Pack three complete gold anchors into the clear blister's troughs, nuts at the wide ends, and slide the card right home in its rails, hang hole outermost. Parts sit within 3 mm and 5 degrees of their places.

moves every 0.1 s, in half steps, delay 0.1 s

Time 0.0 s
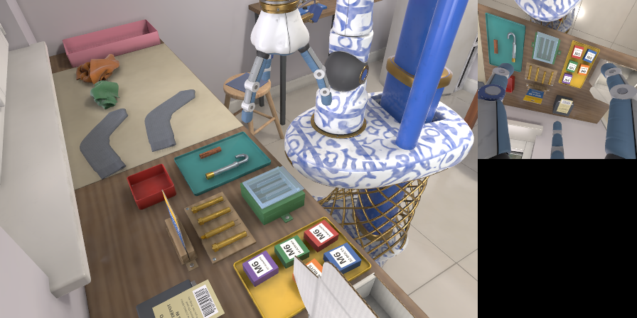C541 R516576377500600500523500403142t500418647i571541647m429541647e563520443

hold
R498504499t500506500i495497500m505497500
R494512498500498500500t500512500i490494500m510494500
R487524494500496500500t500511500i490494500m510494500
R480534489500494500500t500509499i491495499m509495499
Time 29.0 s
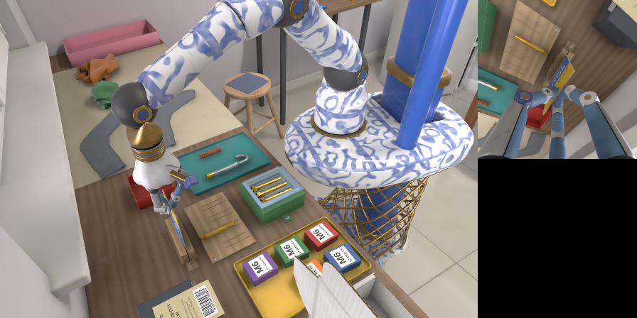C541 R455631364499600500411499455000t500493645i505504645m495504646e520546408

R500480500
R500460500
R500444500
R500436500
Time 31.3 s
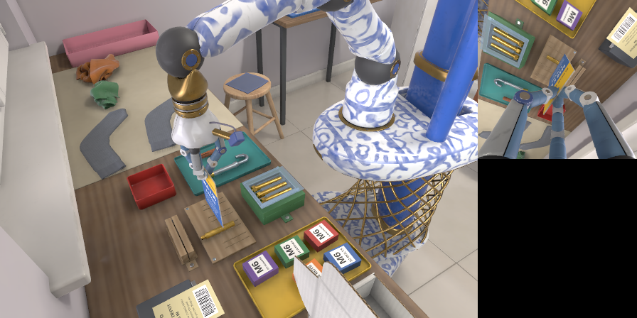C541 R484612371499600500411499455000t500493645i505504645m495504646e554543418

B433500500
B431500501
B430500501
B429500501
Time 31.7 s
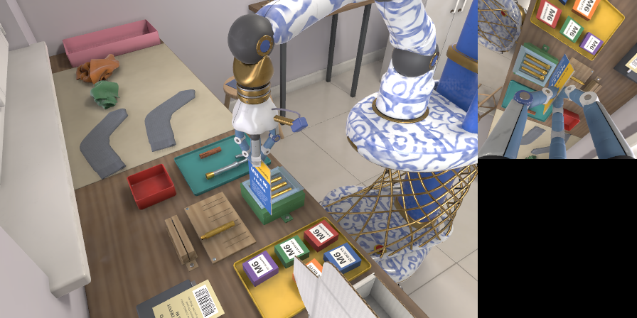C541 R508612377499600500411499455000t500493645i505504645m495504646e575543423

B429500500
B431500500
B435500500
B439500501
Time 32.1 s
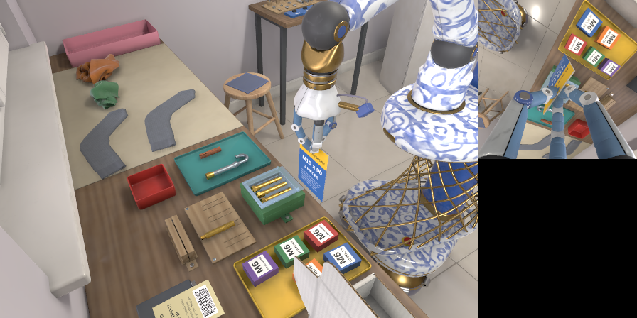C541 R538612384499600500411499455000t500493645i505504645m495504646e605543430

B443500501
B449500500
B455500500
B462500500
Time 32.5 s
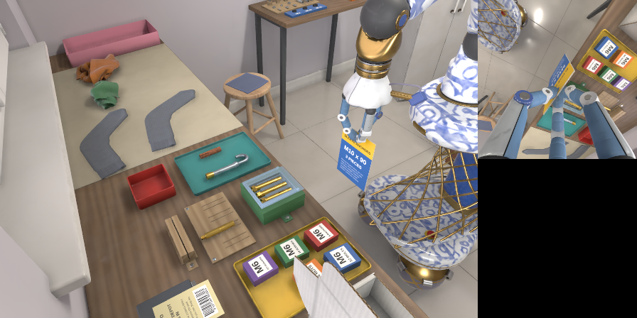C541 R564612390499600500411499454000t500493645i505504645m495504646e633543437

B470500500
B479500500
B487500500
hold
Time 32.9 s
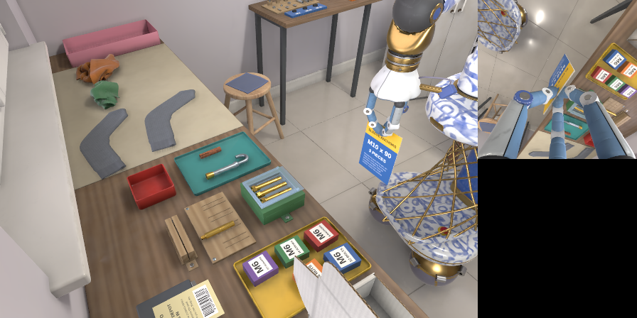C541 R576612393499600500411499454000t500493645i505504645m495504646e643543439

hold
hold
hold
R499498502499500502500
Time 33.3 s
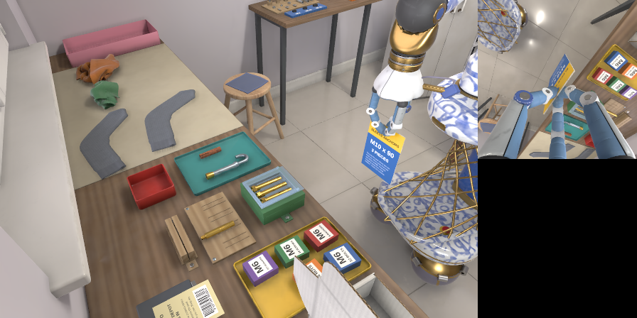C541 R576612393499600500411499454000t500493645i505504645m495504646e643543439

R494502511494500511500
R493504523491502520500
R497502530489502528500
R500506532485502533500
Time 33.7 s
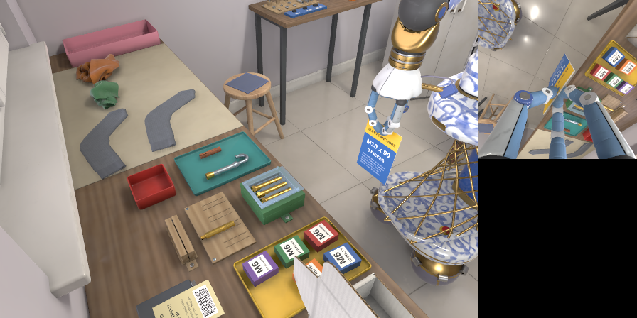C541 R575613396489599496411488455000t500493645i505504645m495504646e650536445

R505510531485502535500
R507512530485502535500
R506516527485502533500
R506520527485502533500
